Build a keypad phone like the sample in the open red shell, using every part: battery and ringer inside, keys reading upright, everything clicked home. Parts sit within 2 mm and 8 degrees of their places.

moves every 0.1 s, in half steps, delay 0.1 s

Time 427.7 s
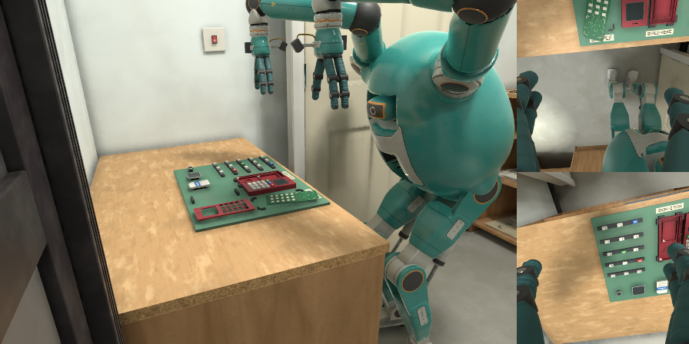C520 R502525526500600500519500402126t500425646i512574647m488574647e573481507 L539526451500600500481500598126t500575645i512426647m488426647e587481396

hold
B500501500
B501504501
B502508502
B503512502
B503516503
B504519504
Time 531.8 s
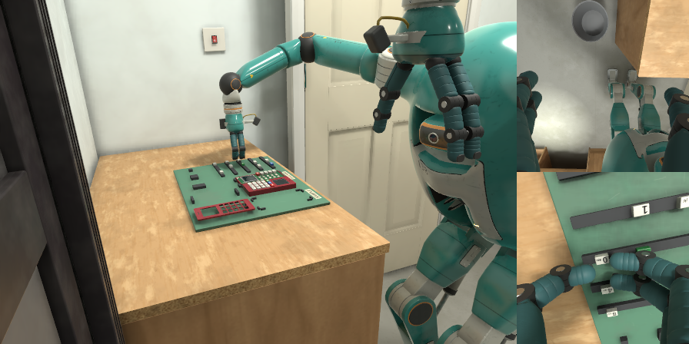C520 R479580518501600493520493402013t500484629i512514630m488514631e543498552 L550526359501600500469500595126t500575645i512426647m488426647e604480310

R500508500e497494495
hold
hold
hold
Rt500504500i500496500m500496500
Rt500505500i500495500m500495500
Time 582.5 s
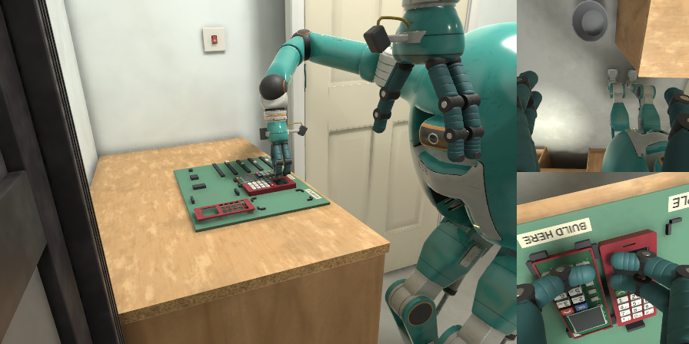C520 R511579472503598482517482403013t500484629i512515631m488514630e538496547 L550526359501600500469500595126t500575645i512426647m488426647e604481310

R500516503494500499500
R500518503489500498500
R500518503491500497500t500497503
Rt500496504
R501520502496500498500t500495505
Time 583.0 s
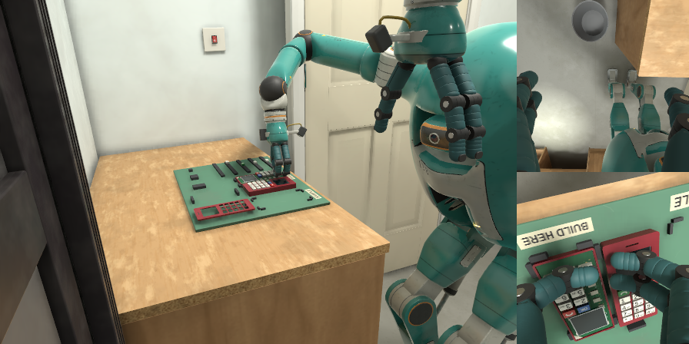C520 R510580473503597478517478404010t500487626i512515631m488514630e539497549 L550526359500600500469500595126t500575645i512426647m488426647e604481310

Rt500495506
R501516502t500494506
R501496502t500493506
R500476510t500492506
R491466540503498500500
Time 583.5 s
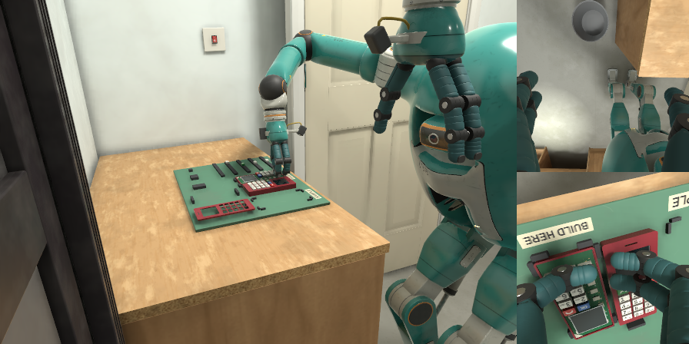C520 R511579473503597478517478404011t500486629i512515631m488514630e539497549 L550526359501600500469500595126t500575645i512426647m488426647e604481310

R484470575508498501500t500500499
R481482591511498502500t500503497
R478492598514498502500t500504497
R477500596514498502500
R478504591513498501500
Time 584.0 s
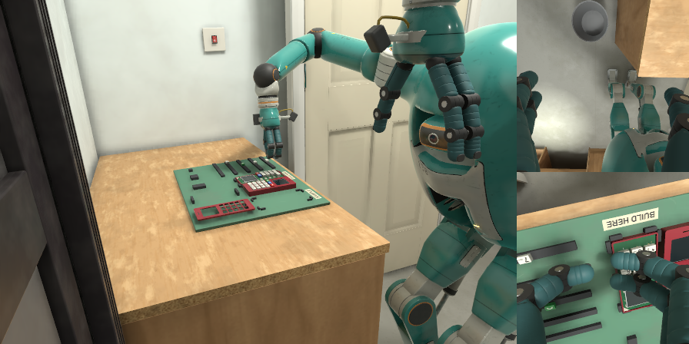C520 R505573495502599487519486403014t500483630i512515631m488514630e550495557 L550526359500600500469500595126t500575645i512426647m488426647e604481310

R483506580510498500500
R486510564508498501500
R490512546
R495510528
R498506514
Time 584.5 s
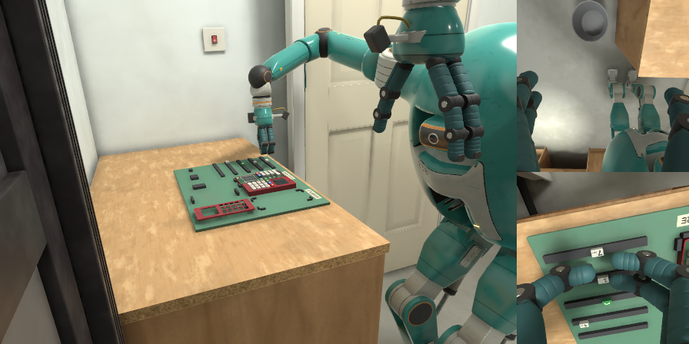C520 R501576513501600493520493402013t500484630i512515631m488514630e557495561 L550526359500600500469500595126t500575645i512426647m488426647e604481310

hold
hold
hold
R500512497
R501522494
R500524497
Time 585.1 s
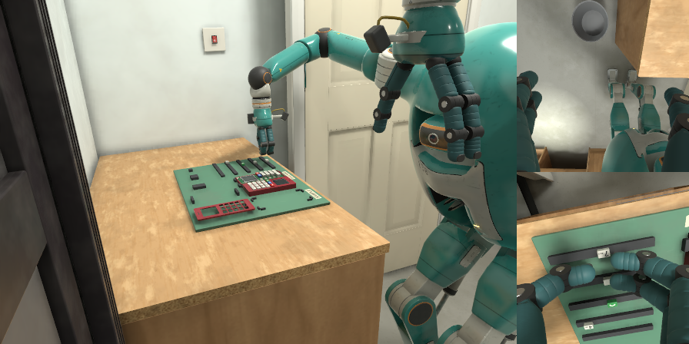C520 R501577514501600494520494402013t500484630i512515631m488514630e557495561 L550526359500600500469500595126t500575645i512426647m488426647e604481310

R500518500500498500500
R500512500
R500508500
hold
hold
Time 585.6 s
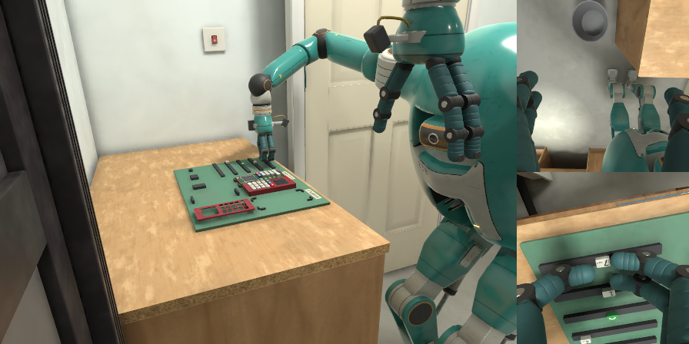C520 R501582514501600494521494402013t500484630i512515631m488514630e556496561 L550526359501600500469500595126t500575645i512426647m488426647e604481310

hold
Rt500505499i500494499m500495500
hold
Rt500504500
Rt500499500i500499500m500495500
Ri500500499m500495500
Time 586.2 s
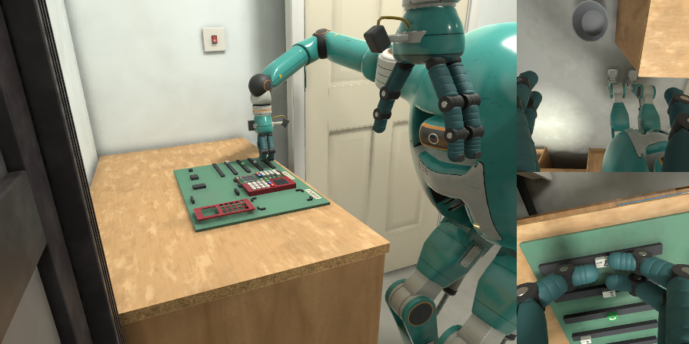C520 R501582514501600494521494402006t500487630i512512631m488510630e556496561 L550526359501600500469500595126t500575645i512426647m488426647e604481310

Rm500495500
Rt500502499i500497499m500500499
Rt500504498i500496499m500500499
Rt500503500i500498500m500499500
Rt500502499i500499499m500498500
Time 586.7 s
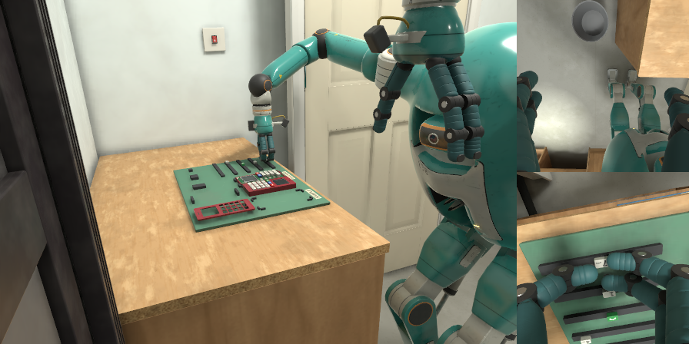C520 R501582514501600494521494402005t500487629i512512631m488506630e556496561 L550526359501600500469500595126t500575645i512426647m488426647e604481310

Rt500503498i500497498m500497499
Rm500498499
R500496500t500503498i500496498m500498499
R500490500
R500484500m500499500
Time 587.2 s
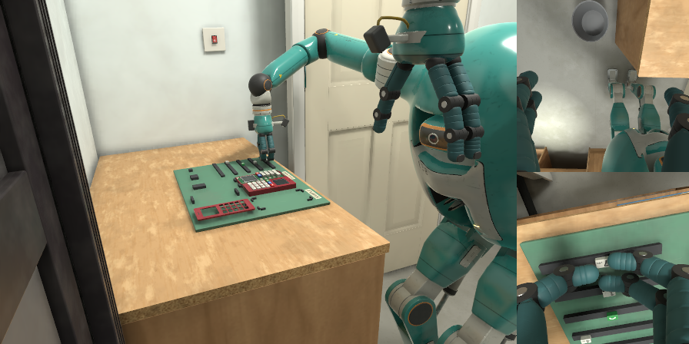C520 R501581514501600494521494402003t500487629i512512631m488503629e556496561 L550526359501600500469500595126t500575645i512426647m488426647e604481310

R500480500
R500484500
R500492500
hold
hold
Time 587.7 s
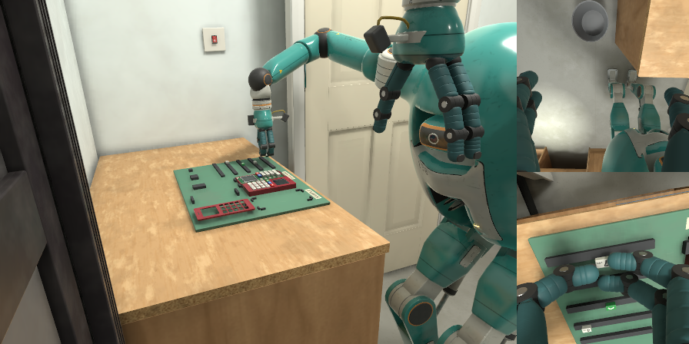C520 R501577514501600494521493402002t500487629i512512631m488502629e557495561 L550526359501600500469500595126t500575645i512426647m488426647e604481310

R502494482
R504488461
R505488441
R507490427500498500500
R508492414
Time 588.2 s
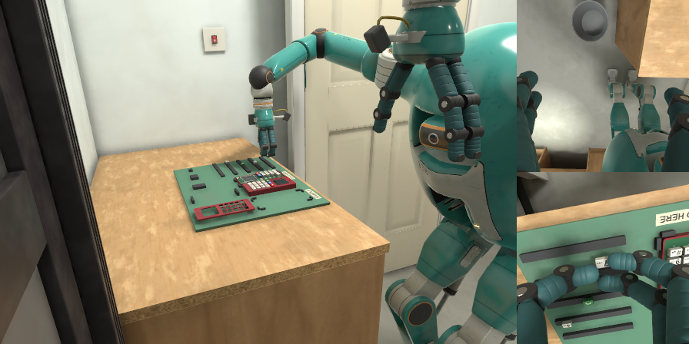C520 R502575506501600494521493402002t500487629i512512631m488502629e553496559 L550526359501600500469500595126t500575645i512426647m488426647e604481310

R510496405500498500500
R509502408
R507508419500498500500e447502456
R507512437
R505514455
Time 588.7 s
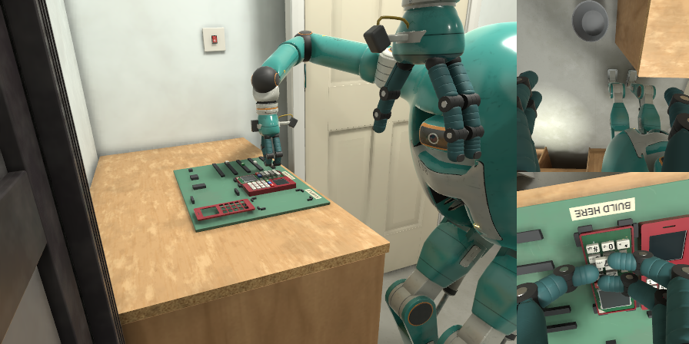C520 R505575482501600494523494403002t500487629i512512631m488502629e539497549 L550526359501600500469500595126t500575645i512426647m488426647e604481310

R504518475
R502518489
R500514497
R498510501
R498506501t500503499i500495497
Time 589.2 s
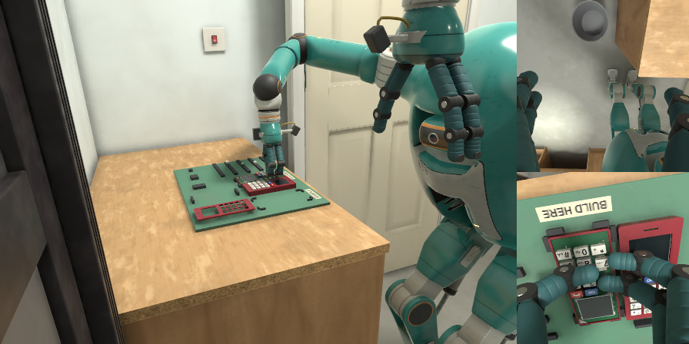C520 R506580475501600494523494403002t500487629i512512631m488502629e534499544 L550526359501600500469500595126t500575645i512426647m488426647e604481310

R500502500
hold
hold
Rt500502499i500497498
Rt500501500i500499500
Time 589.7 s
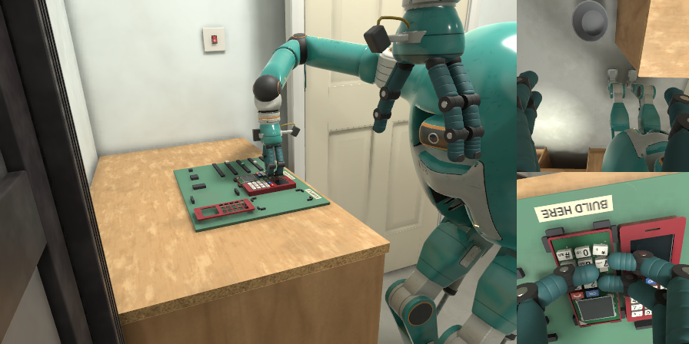C520 R505580475501600494523494403002t500487630i512512631m488502629e534499544 L550526359501600500469500595126t500575645i512426647m488426647e604481310

Rt500499500i500501500m500502500
Rt500497500i500503500m500503500
Rt500495500i500505500m500505500
Ri500503500
Rt500496500i500501500
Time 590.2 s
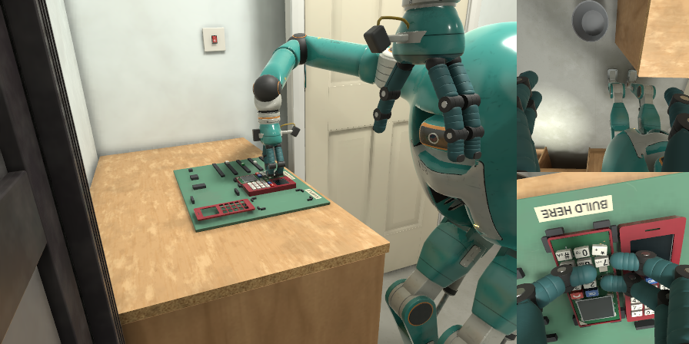C520 R505580475501600494523494403008t500485629i512516631m488505629e534499544 L550526359501600500469500595126t500575645i512426647m488426647e604481310

Ri500499500
R500498500t500498500
R500492500
R504484495494500499500t500500501m500503500
R512478482482500495500t500502501m500506501
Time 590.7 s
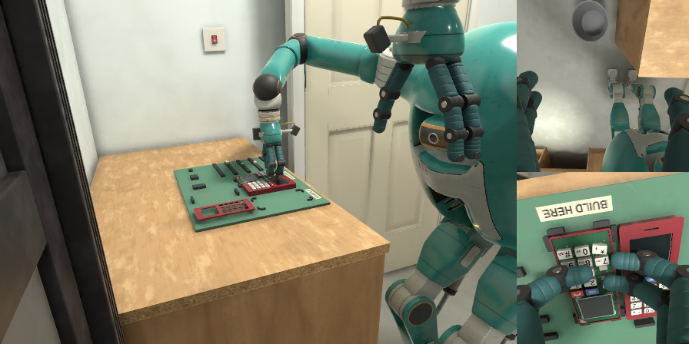C520 R506579475501600493523493403012t500482629i512515631m488507629e534499544 L550526359501600500469500595126t500575645i512426647m488426647e604481310

R516482477477500494500t500503500i500499500m500506501
R509492489m500505501
hold
hold
R500508500
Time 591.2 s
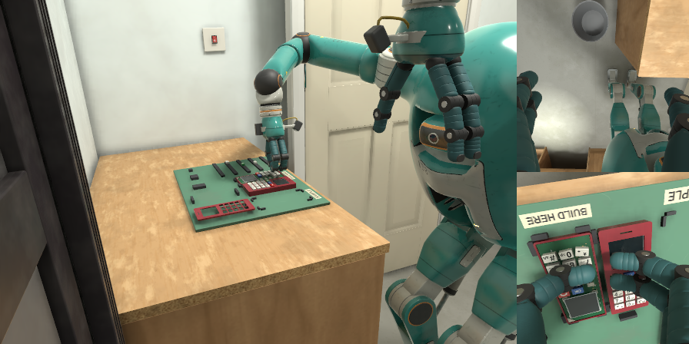C520 R508576472504598482523482404013t500484629i512514631m488514630e537498547 L550526359501600500469500595126t500575645i512426647m488426647e604481310

R500518500
R500518500
R500516500
R500514500493500497500
R501512502488500496500
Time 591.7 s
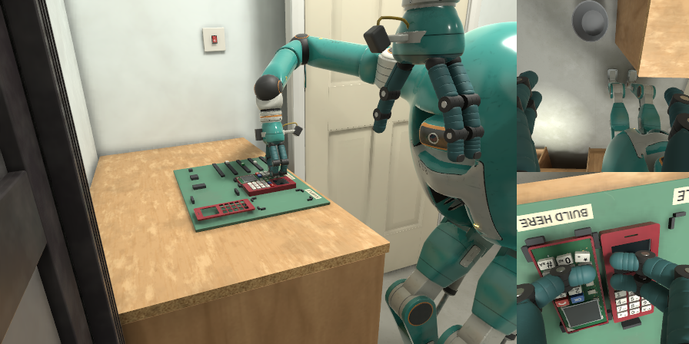C520 R508579472504598482523482404013t500484629i512514631m488514630e536499547 L550526359501600500469500595126t500575645i512426647m488426647e604481310

R500516503492500499500t500499502
R500522503
R501522502t500497503
Rt500496504
Rt500495505
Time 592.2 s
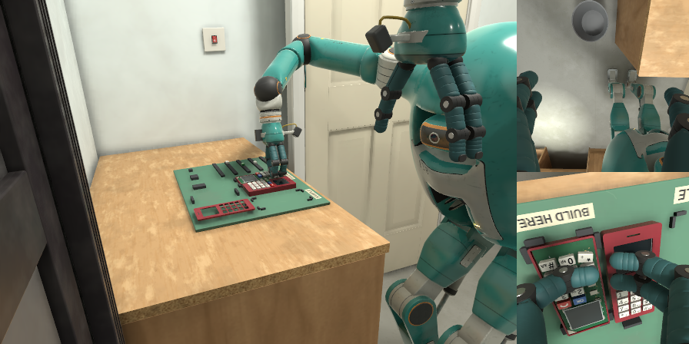C520 R508580472504597478523478405009t500488627i512514631m488514630e537500548 L550526359500600500469500595126t500575645i512426647m488426647e604481310

Rt500494505
Rt500493506
R503508500
R503492500t500492506
R507482503499494498500t500493506
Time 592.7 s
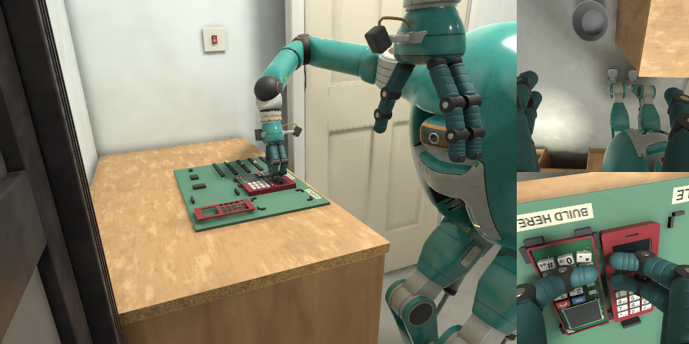C520 R508579472504597478523478405011t500486629i512514631m488514630e537500548 L550526359501600500469500595126t500575645i512426647m488426647e604481310

R512476504503490500500
R516482501506488501500t500501499
R516494501506490501500t500504497
R508500501503494500500t500504496
hold
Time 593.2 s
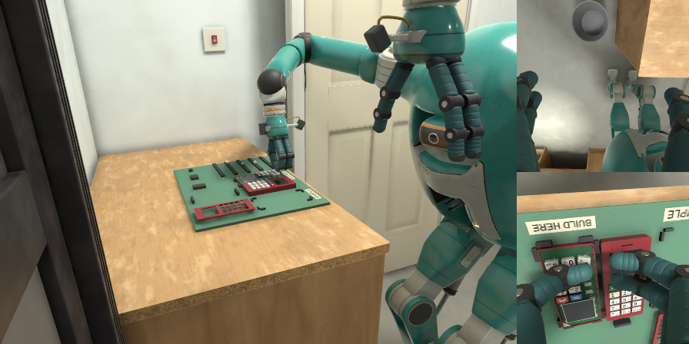C520 R511576473506598482531481407015t500482631i512514631m488514630e538498549 L550526359500600500469500595126t500575645i512426647m488426647e604481310

hold
R499510498500516500500
R498518497500530500500e498498497
R499518498500522500500
R499512498
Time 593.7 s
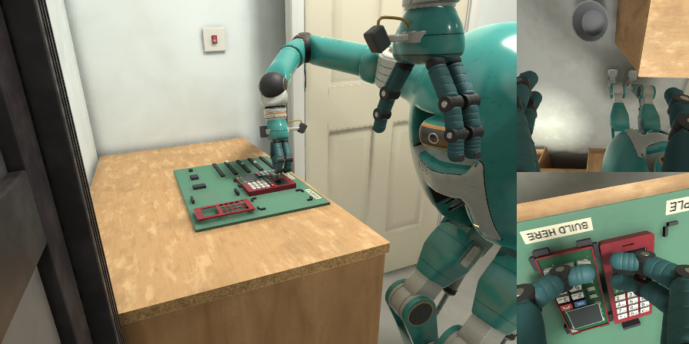C520 R511578472503598481519481404013t500484629i512514631m488514630e538498548 L550526359501600500469500595126t500575645i512426647m488426647e604481310

R500508500
R500504500500496500500
R503502500500480500500
R506502501500462500500t500500501
R507502503500454500500
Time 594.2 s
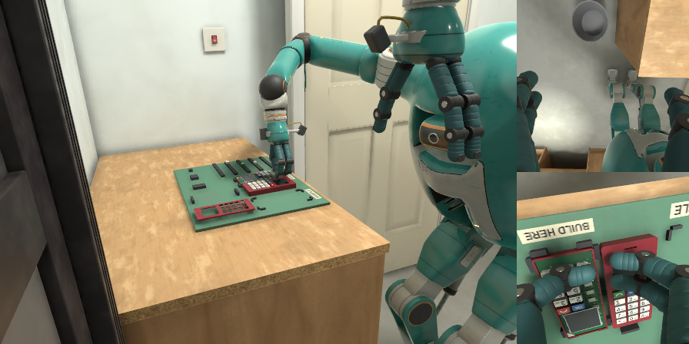C520 R511579472505598482528481406013t500484629i512514631m488514630e538499548 L550526359500600500469500595126t500575645i512426647m488426647e604481310

R507502503502452499500
R505502504502452499500
R505502504500456500500
R504502502500474500500
R501500502500490500500
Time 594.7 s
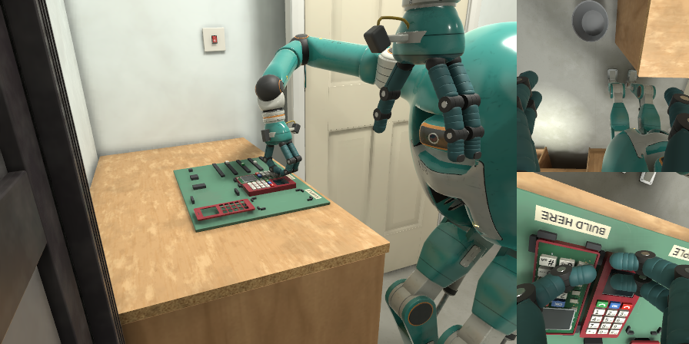C520 R513579473511598486562482424012t500485629i512514631m488514630e536500547 L550526359501600500469500595126t500575645i512426647m488426647e604481310

R500494500
R500488500500504500500
R497484500500524500500
R495482496500540500500
R496488498500528500500
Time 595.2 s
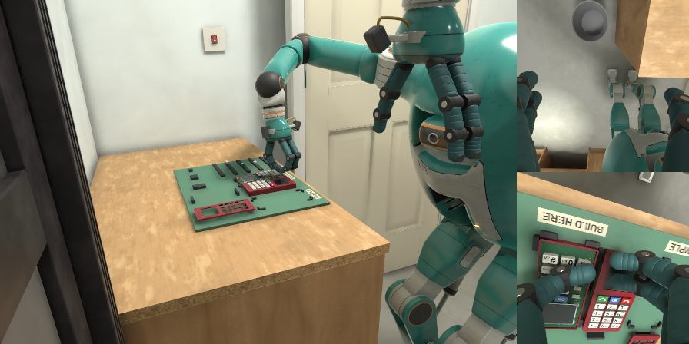C520 R513577473510598485557482420012t500485630i512514631m488514630e537499547 L550526359501600500469500595126t500575645i512426647m488426647e604481310

hold
hold
hold
R497504500497520500500
R494510499493540497500
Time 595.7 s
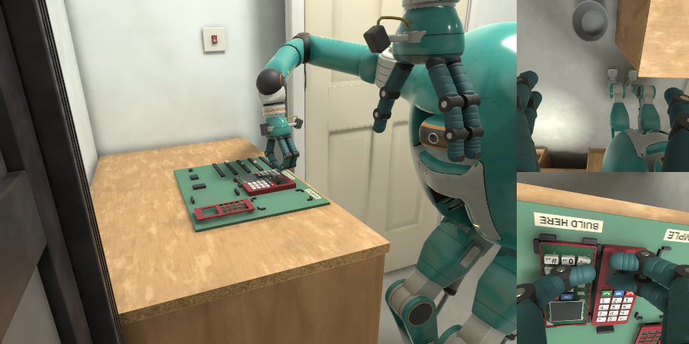C520 R512576473509598484550482415012t500485630i512514631m488514630e537499548 L550526359501600500469500595126t500575645i512426647m488426647e604481310

R494512499492544499500e514498512
R494512499493542497500e511494509
R497510500496526498500
R500510500
hold
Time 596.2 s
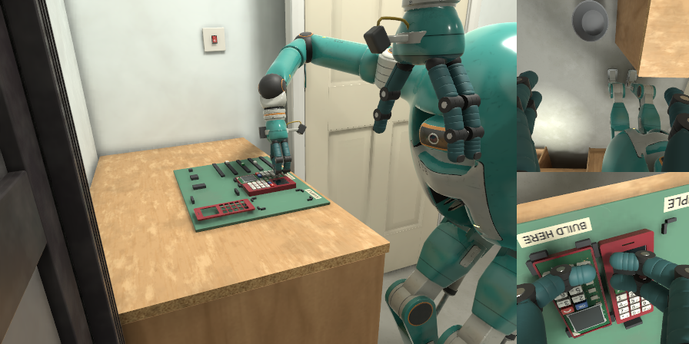C520 R511579472504597476517476404012t500485630i512514631m488514630e540498550 L550526359501600500469500595126t500575645i512426647m488426647e604481310

R500504500500496500500
R503502500500482500500
R504502502500464500500
R506502501500456500500
R506502501500458500500
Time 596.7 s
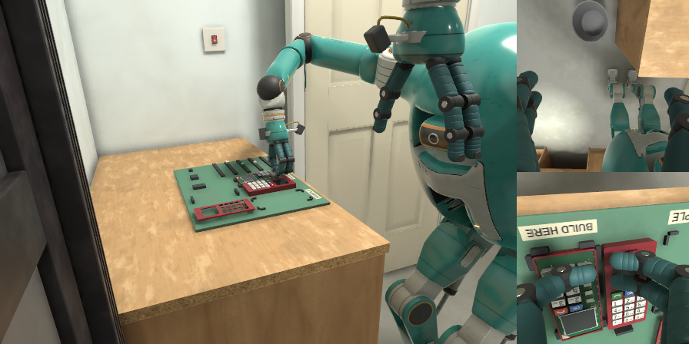C520 R511579473508597478535476409012t500485629i512514631m488514630e539499549 L550526359500600500469500595126t500575645i512426647m488426647e604481310

R504502502499474498500
R501500502t500499501
R500496500
R500490500500502500500t500498501
R497484500500510500500t500499500
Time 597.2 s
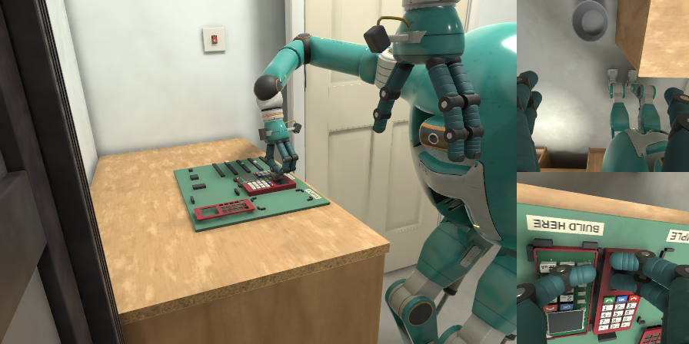C520 R512579473512597479548476416012t500485630i512514631m488514630e538499549 L550526359501600500469500595126t500575645i512426647m488426647e604481310

R496480498500518500500
R499486498500514500500t500501500
R500496500
hold
hold
R500510500
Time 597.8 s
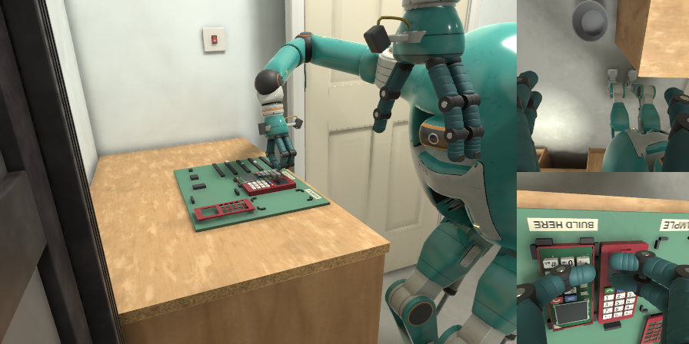C520 R512575473510597478540476412012t500485630i512514631m488514630e539498550 L550526359501600500469500595126t500575645i512426647m488426647e604481310

R500518500
R500518500
R500516500
R500514500
R501514502t500499500
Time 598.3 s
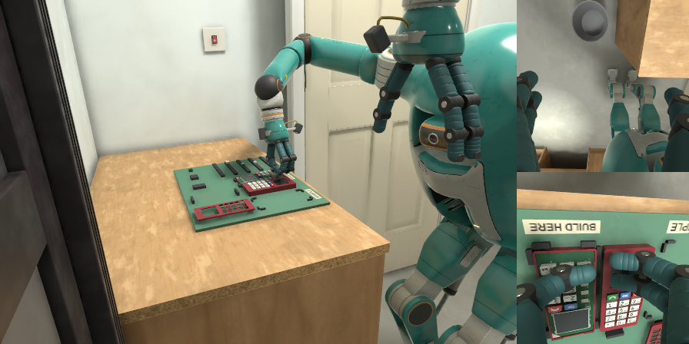C520 R512579473510597478540476412012t500485630i512514631m488514630e539499549 L550526359501600500469500595126t500575645i512426647m488426647e604481310

R500518503
R501522502
R501522502t500496503
Rt500495504
R503520500498500497500t500494505
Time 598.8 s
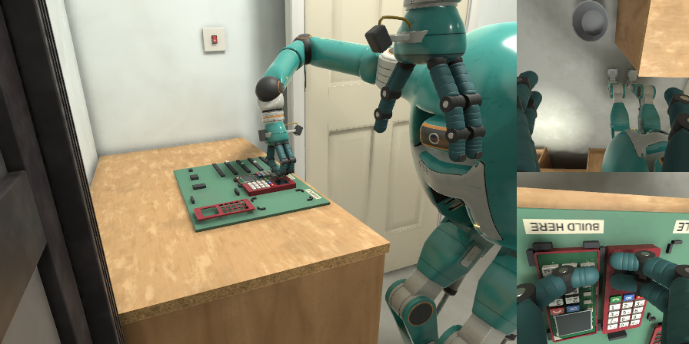C520 R511580473509597479540477411009t500488626i512514631m488514630e538500549 L550526359500600500469500595126t500575645i512426647m488426647e604481310

Rt500493506
hold
R503518500t500492506
R503500500t500491507
R498480504
